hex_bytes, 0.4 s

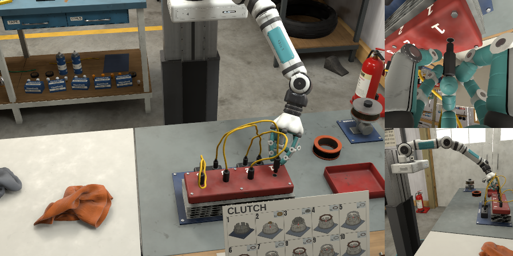R 288 979 1115, -28 81 -52, 26 -46 -85, 30, tips 0 -31 147, 26 -8 108, 10 14 152, 12 -17 93, -15 -6 152. Base. Camera 1164, 0 61 79, 100 0 0

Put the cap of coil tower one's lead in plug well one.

8087F782A83783D7CCE73800800800800800800800800800800800800800800800800800800
